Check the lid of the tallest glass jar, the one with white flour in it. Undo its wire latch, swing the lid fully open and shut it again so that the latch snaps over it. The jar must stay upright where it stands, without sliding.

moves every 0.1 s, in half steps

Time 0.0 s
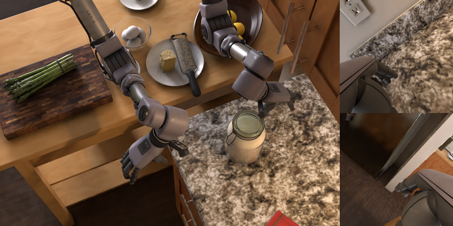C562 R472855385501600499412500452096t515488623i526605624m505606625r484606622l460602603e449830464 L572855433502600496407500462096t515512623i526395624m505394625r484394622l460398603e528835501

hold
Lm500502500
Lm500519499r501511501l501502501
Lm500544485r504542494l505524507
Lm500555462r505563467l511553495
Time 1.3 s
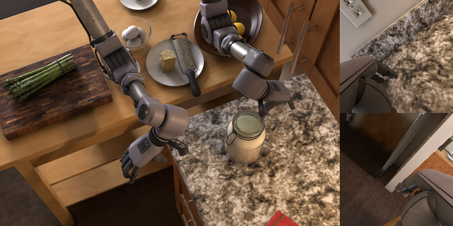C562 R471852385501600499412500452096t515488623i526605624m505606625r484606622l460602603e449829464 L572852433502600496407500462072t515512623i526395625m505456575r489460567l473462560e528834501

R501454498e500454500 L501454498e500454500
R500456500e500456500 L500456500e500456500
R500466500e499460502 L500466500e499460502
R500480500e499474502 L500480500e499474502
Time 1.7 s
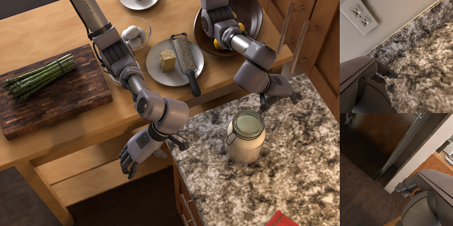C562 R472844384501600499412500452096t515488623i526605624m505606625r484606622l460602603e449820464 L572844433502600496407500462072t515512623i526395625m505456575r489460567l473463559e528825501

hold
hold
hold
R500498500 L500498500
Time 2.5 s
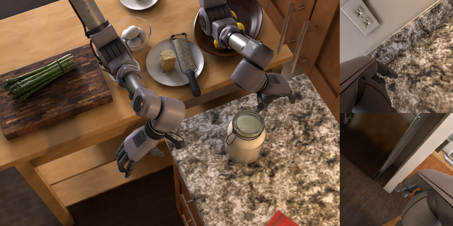C562 R467844386501600499412500453096t515488623i526605624m505606625r484606622l460602603e446819466 L568843433502600496407500463072t515512623i526395625m505456575r489460567l473463559e526824502

B466472486
B457466482
B452462481
B450461480
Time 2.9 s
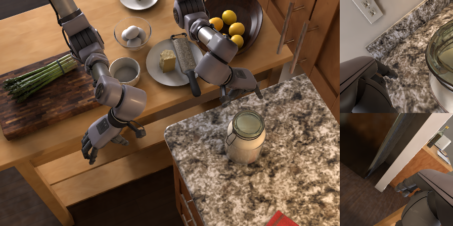C562 R439844397501600499409500457096t515488623i526605624m505606625r484606622l460602603e425819476 L542844439501600496405500468072t515512623i526395625m505456575r489460567l473463559e506824509

B450460480
B454463481
B459467483
B468475486
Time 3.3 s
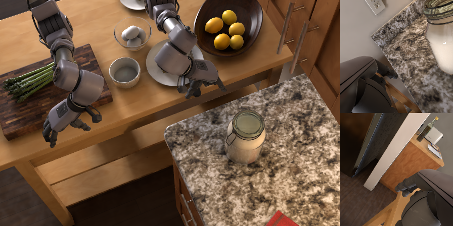C562 R410844411500600499407500462096t515488623i526605624m505606625r484606622l460602603e399819491 L515844447501600496404500473072t515512623i526395625m505456575r489460567l473463559e482824519

B478483491
B489491495
hold
hold
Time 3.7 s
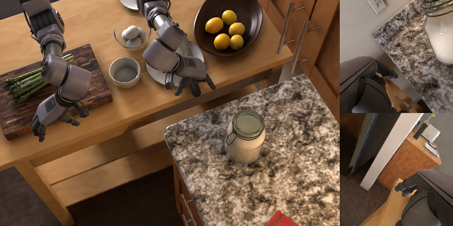C562 R403844414501600499407500464096t515488623i526605624m505606625r484606622l460602603e391819496 L509844449501600496403500474072t515512623i526395625m505456575r489460567l473463559e474824522

hold
hold
hold
hold
hold
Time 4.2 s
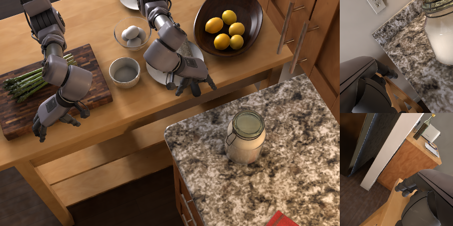C562 R404844413500600499407500464096t515488623i526605624m505606625r484606622l460602603e392819495 L510844449501600496403500474072t515512623i526395625m505456575r489460567l473463559e475824522

L514510487497498485500
L530518473494498468500
L543518461492502451500
L550510456488508437500
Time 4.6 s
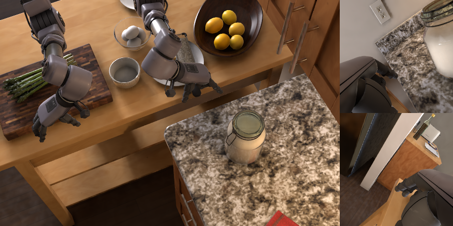C562 R404844413500600499407500464096t515488623i526605624m505606625r484606622l460602603e392819495 L516846444521598493405518474072t515512623i526395625m505456575r489460567l473463559e471823521

L551492454486514432500
L545476453486518432500
L538458452486524432500
L531448453488528433500
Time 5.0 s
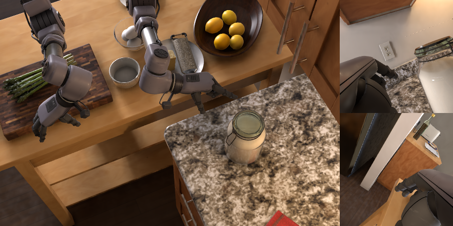C562 R404844413500600499407500464096t515488623i526605624m505606625r484606622l460602603e392819495 L527841434561576479421558481072t515512623i526395625m505456575r489460567l473463559e465824522

L519438454488532437500
L511428452490536436500
L504424453494538438500
L496424455497538440500
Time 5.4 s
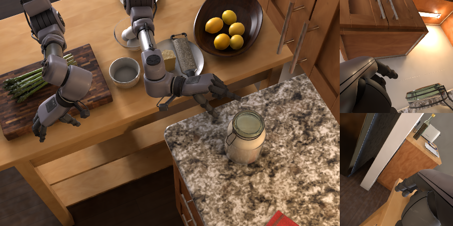C562 R404844414500600499407500464096t515488623i526605624m505606625r484606622l460602603e392819495 L531825423580543459450586492072t515512623i526395625m505456575r489460567l473463559e463825523

L488424458502540440500
L480424460506542440500
L475428465512542443500
L475438469520540445500
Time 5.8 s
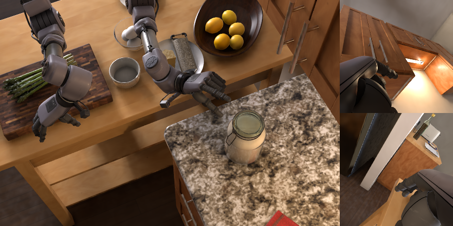C562 R404844414500600499407500464096t515488623i526605624m505606625r484606622l460602603e392819495 L527809414577513437488599506072t515512623i526395625m505456575r489460567l473463559e465826526

L477454470530536446500
L484474474540530453500
L491490478547526457500
L497502480552522460500
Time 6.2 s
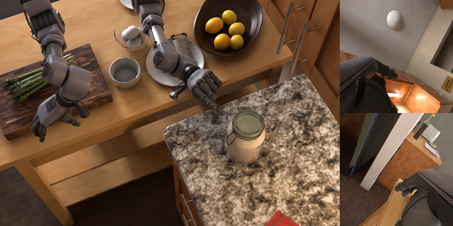C562 R404844413500600499407500464096t515488623i526605624m505606625r484606622l460602603e392819495 L523802408564508424525592531072t515512623i526395625m505456575r489460567l473463559e470828528

L495508484555520459500
L489508490556520461500
L487510495557520464500
L493516501560514468500
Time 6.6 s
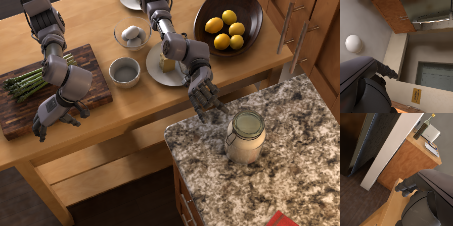C562 R404844414500600499407500464096t515488623i526605624m505606625r484606622l460602603e392819495 L521805405558523422553563557072t515512623i526395625m505456575r489460567l473463559e476828529

L510522512562500476500
L527528525563484487500
L532528534561468496500
L529526540556460500500
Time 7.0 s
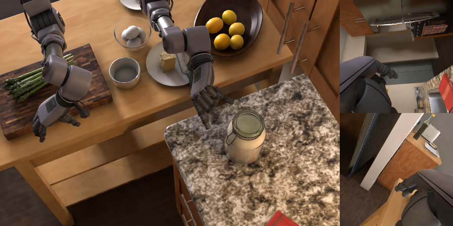C562 R404844414500600499407500464096t515488623i526605624m505606625r484606622l460602603e392819495 L526811410567546442553526581072t515512623i526395625m505456575r489460567l473463559e475825524

L517518532541466503500
L509510518525476504500
L503504508512488502500
L501502503
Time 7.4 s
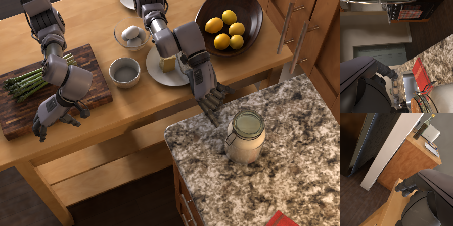C562 R404844413500600499407500464096t515488623i526605624m505606625r484606622l460602603e392819495 L529814416574557466536508593072t515512623i526395625m505456575r489460567l473463559e472821519

hold
hold
hold
L500512496502490505500
L500526491503482511500
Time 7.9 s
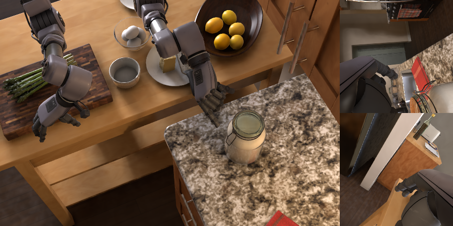C562 R404844414500600499407500464096t515488623i526605624m505606625r484606622l460602603e392819495 L529815416574559468534508594072t515512623i526395625m505456575r489460567l473463559e472821518

L499532488504478513500
L500538491505478512500
L506558489503486506500
L512582486
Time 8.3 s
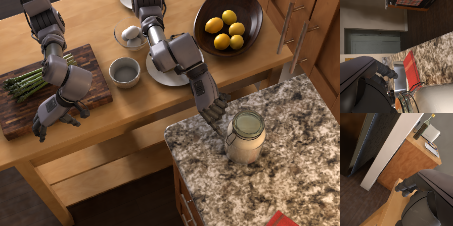C562 R404844413500600499407500464096t515488623i526605624m505606625r484606622l460602603e392819495 L529824414573565481520507598072t515512623i526395625m505456575r489460567l473463559e471819516

L514586489
L514574494
L514550498
L513526505
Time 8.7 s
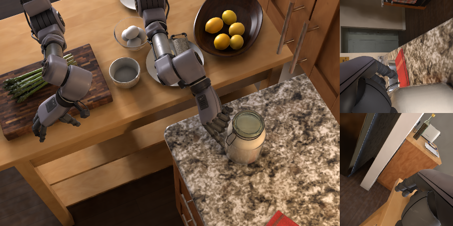C562 R404844414500600499407500464096t515488623i526605624m505606625r484606622l460602603e392819495 L532839413573565481519507598072t515512623i526395625m505456575r489460567l473463559e474820518

L514510507
L512504508
L512504508
L512504508
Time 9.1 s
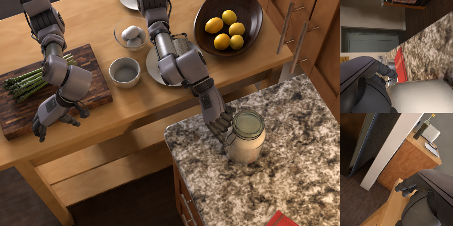C562 R404844413500600499407500464096t515488623i526605624m505606625r484606622l460602603e392819495 L535841414573565480520507598073t515512623i526393624m505456575r489460567l473463559e475822519

L511502506i500502501
L507500504i500503501
L504500502i500504501
L502500501i500503501
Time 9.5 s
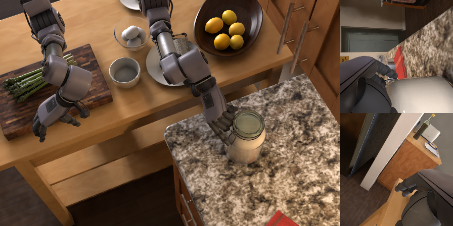C562 R404844413500600499407500464096t515488623i526605624m505606625r484606622l460602603e392819495 L536841415573565480520507598072t515512623i526395625m505456575r489460567l473463559e476822520

hold
hold
L492496494r500500499
L483488489
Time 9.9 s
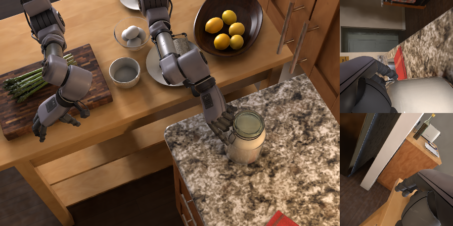C562 R404844414500600499407500464096t515488623i526605624m505606625r484606622l460602603e392819495 L535841414573565481520507598071t515512623i526396625m505456575r489460566l473463559e476822520

L478464486
L481440488i500499500
L493420496
L508420506
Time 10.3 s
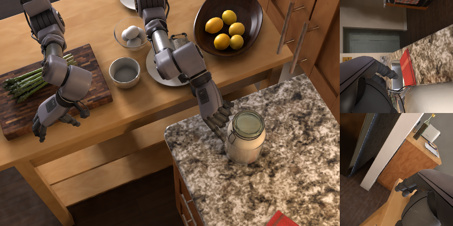C562 R404844413500600499407500464096t515488623i526605624m505606625r484606622l460602603e392819495 L532828413573565480520507598071t515512623i526396625m505456575r489460566l473463559e474819516

L521440516
L527466521
L526490520
L522502518
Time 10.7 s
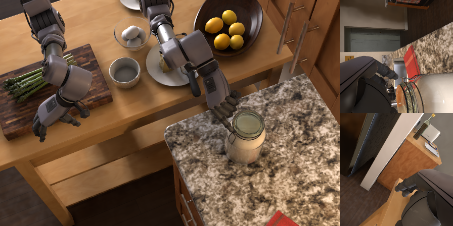C562 R404844414500600499407500464096t515488623i526605624m505606625r484606622l460602603e392819495 L537822417573565481520507598071t515512623i526396625m505456575r489460566l473463559e477819516

L515510510
L506514505
L500514500
L498510499
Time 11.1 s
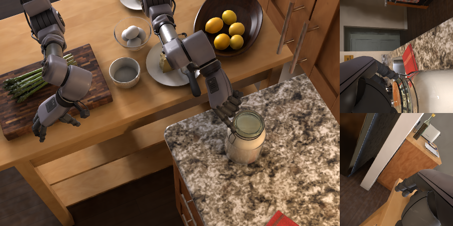C562 R404844414500600499407500464096t515488623i526605624m505606625r484606622l460602603e392819495 L539824417573565481520507598071t515512623i526397625m505456575r489460566l473463559e478820518

L495506497
L491504495i500498499
L489504494
L490504493i500496499
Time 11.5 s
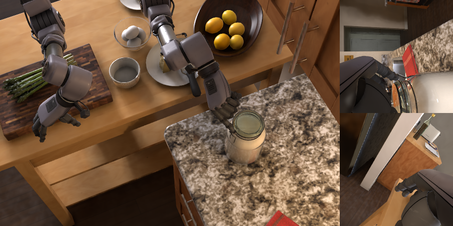C562 R404844413500600499407500464096t515488623i526605624m505606625r484606622l460602603e392819495 L537825417573565481520507598069t515512623i525399626m505456575r489460566l473463559e477820518

L490506493
L491508495i501493498
L493506496i500496498
hold
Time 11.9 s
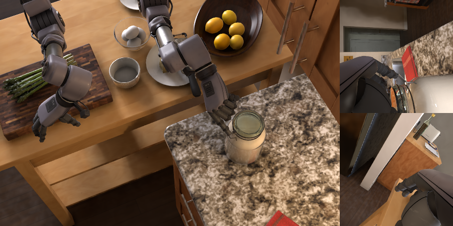C562 R404844414500600499407500464096t515488623i526605624m505606625r484606622l460602603e392819495 L536826416573565481520507598072t515512623i526395625m505456575r489460566l473463559e476820517

L500492496i500499500
L505486494
L518482487i500498499
L531484480i500501500
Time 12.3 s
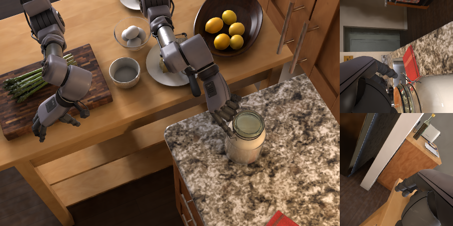C562 R404844414500600499407500464096t515488623i526605624m505606625r484606622l460602603e392819495 L538823414573565481520507598072t515512623i526394624m505456575r489460566l473463559e477818515

L541496476
L542512479
L528518490
L509516496
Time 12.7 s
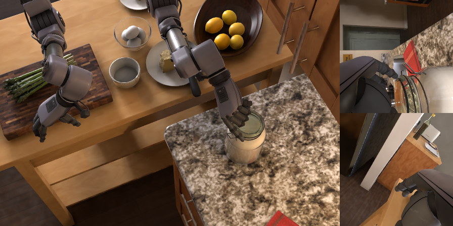C562 R404844413501600499407500464096t515488623i526605624m505606625r484606622l460602603e392819495 L545825410573565481520507598072t515512623i526395624m505456575r489460566l473463559e483814512

L500514500
L500508500
hold
L500500500
hold
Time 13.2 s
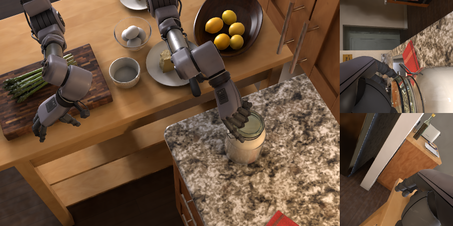C562 R404844414500600499407500464096t515488623i526605624m505606625r484606622l460602603e392819495 L545827410573565481520507598072t515512623i526395624m505456575r489460566l473463559e483814513

hold
Lt500498500i499506501
Lt500495501i499510501
Lt500492501
Lt500492501i500502501
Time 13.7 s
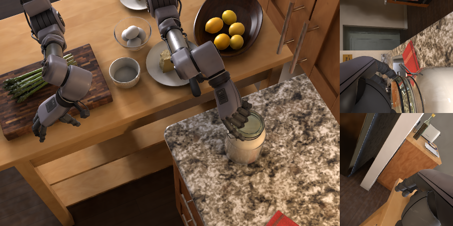C562 R404844413500600499407500464096t515488623i526605624m505606625r484606622l460602603e392819495 L545827410573565481520507598064t515507624i525401625m505456575r489460566l473463559e483814513

Lt500493501
Lt500497501i500507501m500500499
Lt500494501i499513501m500500497r500500498l500500498
Lt500490501i499517501r500500497
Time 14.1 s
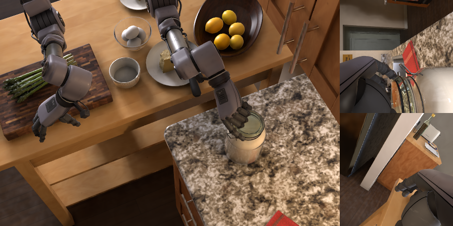C562 R404844413500600499407500464096t515488623i526605624m505606625r484606622l460602603e392819495 L545827410573565480520507598058t515502625i525402625m505456573r489460565l473463559e483814513

Lt500489501i499515501m500500497r500500497l500500497
Lm500500497r500500497
Lm500500497r500500497l500500498
Lm500500497l500500498
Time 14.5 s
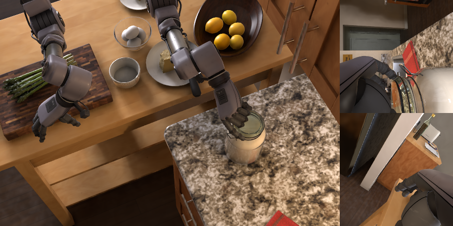C562 R404844413500600499407500464096t515488623i526605624m505606625r484606622l460602603e392819495 L545827410573565480520507598057t515501625i525403625m505456569r489460561l473463556e483814513

Lm500500497r500499497l500500498
hold
Lm500500497r500499497l500499498
L501498503498500504500
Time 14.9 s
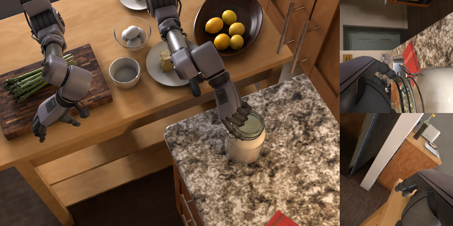C562 R404844413500600499407500464096t515488623i526605624m505606625r484606622l460602603e392819495 L545827410573565480520507598057t515501625i525403625m505456566r488459557l473462553e483814513

L503496504495500509500t501490501m500500497r500499498l500499498
L504492505493500514500
L506488505489500517500
L510486507485500524500m500499499r500499499l500499499
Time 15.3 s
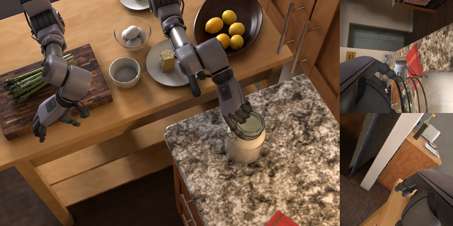C562 R404844413500600499407500464096t515488623i526605624m505606625r484606622l460602603e392819495 L545825410566571476519516597057t515501625i525403625m505456563r488458556l473461552e485814514

L512484508480500530500
L513482509478500534500
L514482512477500535500
L514484512477500535500
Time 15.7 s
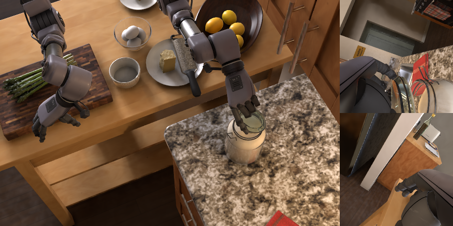C562 R404844413501600499407500464096t515488623i526605624m505606625r484606622l460602603e392819495 L547821411548580464512535593057t515501625i525403625m505455563r488457555l472460551e492816518

L516486513477500535500
L517488511480500535500
L519490512479500536500
L518492514477500535500
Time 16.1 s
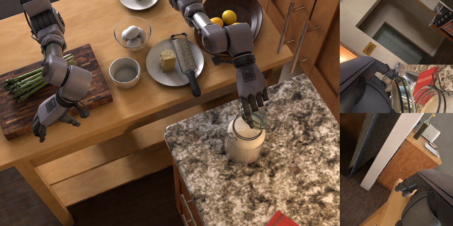C562 R404844413501600499407500464096t515488623i526605624m505606625r484606622l460602603e392819495 L550819413528583451502550586057t514501625i525403625m505455563r488457555l472460551e500817523

L519492515478500534500
L519494515478502534500
L519496515477502535500
L519498515477500535500
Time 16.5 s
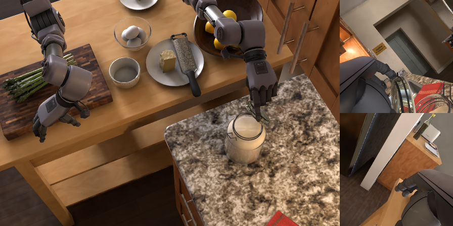C562 R404844413501600499407500464096t515488623i526605624m505606625r484606622l460602603e392819495 L553817415508578438488562577057t515501625i525403625m505455563r488457555l472460551e508817530

L519500515477500535500
L519502515477500535500
L519504515478500534500
L518506514479500532500
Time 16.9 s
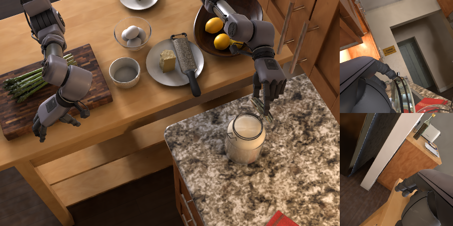C562 R404844413501600499407500464096t515488623i526605624m505606625r484606622l460602603e392819495 L556817417491567427472569567057t515501625i525403625m505455563r488457555l472460551e514817537

L516508513480500530500
L514508512480500530500
L512508511481500528500
L512510511482500527500
